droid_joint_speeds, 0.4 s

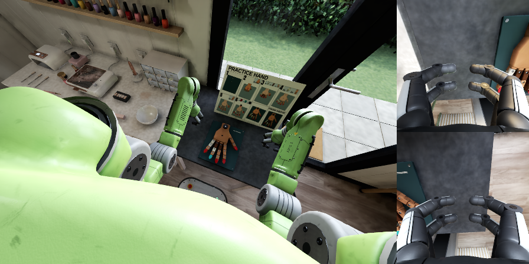R joints 7 -26 78 55 128 137 -145, 462 -240 104, 0 1 -100, -5 -100 -1, 22, tips 19 -19 131, 18 19 130, -18 18 130, -18 -18 131. L joints 3 -24 72 61 125 144 -154, 452 213 97, -3 -2 -100, -7 -100 3, 21, tips 19 18 130, 18 -19 131, -18 -18 131, -18 18 130. Torso joints 698. Base. Camera 90 23 764, 41 17 -90, 38 -93 0

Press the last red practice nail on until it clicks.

[0.00, 0.00, 0.00, 0.00, 0.00, 0.00, 0.00, 0.83, 0.000, 0.000, 0.000, 0.000, 0.000, 0.000, 0.000, 0.000, 0.000, 0.000, 0.000, 0.000, 0.11, 0.03, -0.01, 0.02, 0.00, -0.05, 0.01, 0.83, 0.000, 0.000, 0.000, 0.000, 0.000, 0.000, 0.000, 0.000, 0.000, 0.000, 0.000, 0.000, 0.000, 0.000, 0.000, 0.000]
